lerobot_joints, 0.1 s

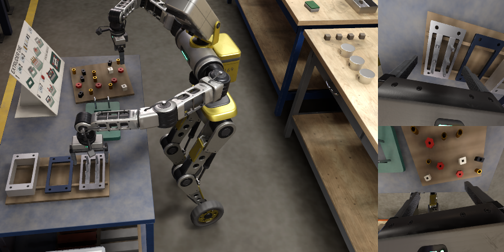R joints 106 68 -92 123 -78 97 -125, 351 -268 181, 0 0 -100, 0 -100 0, 110. L joints 95 30 -103 47 101 -85 94, 598 290 106, 0 0 -100, 98 -21 0, 110. Torso joints 412. Base. Camera 646 1340 1320, -28 -65 -71, -94 34 6
{"right_j1.pos": 105.9, "right_j2.pos": 68.5, "right_j3.pos": -92.4, "right_j4.pos": 123.2, "right_j5.pos": -78.2, "right_j6.pos": 97.2, "right_j7.pos": -124.6, "right_grip.pos": 100, "left_j1.pos": 95.3, "left_j2.pos": 29.9, "left_j3.pos": -103.4, "left_j4.pos": 47.3, "left_j5.pos": 100.9, "left_j6.pos": -85.2, "left_j7.pos": 94.5, "left_grip.pos": 100, "t1.pos": 411.8, "forward.pos": 0.0, "left.pos": 0.0, "turn_left.pos": 0.0}

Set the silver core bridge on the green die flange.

{"right_j1.pos": 106.0, "right_j2.pos": 68.5, "right_j3.pos": -92.3, "right_j4.pos": 123.2, "right_j5.pos": -78.2, "right_j6.pos": 97.2, "right_j7.pos": -124.6, "right_grip.pos": 100, "left_j1.pos": 94.6, "left_j2.pos": 29.8, "left_j3.pos": -103.4, "left_j4.pos": 47.1, "left_j5.pos": 100.7, "left_j6.pos": -84.6, "left_j7.pos": 94.4, "left_grip.pos": 100, "t1.pos": 411.7, "forward.pos": 0.0, "left.pos": 0.0, "turn_left.pos": 0.0}
